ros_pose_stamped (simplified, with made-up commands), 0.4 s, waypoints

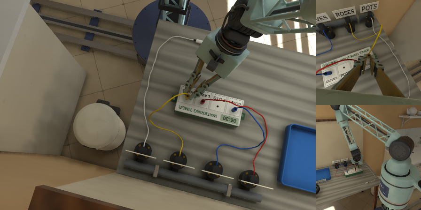R 167 -515 95, -25 -43 -87, -86 50 0, 13. Base. Camera 114 -778 1036, -5 19 -98, 97 25 0
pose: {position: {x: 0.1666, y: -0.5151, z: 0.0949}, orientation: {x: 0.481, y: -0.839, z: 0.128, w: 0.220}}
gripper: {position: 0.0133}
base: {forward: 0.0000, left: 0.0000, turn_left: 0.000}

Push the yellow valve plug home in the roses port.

pose: {position: {x: 0.1672, y: -0.5142, z: 0.0788}, orientation: {x: 0.481, y: -0.837, z: 0.132, w: 0.225}}
gripper: {position: 0.0000}
base: {forward: -0.0001, left: 0.0000, turn_left: 0.000}
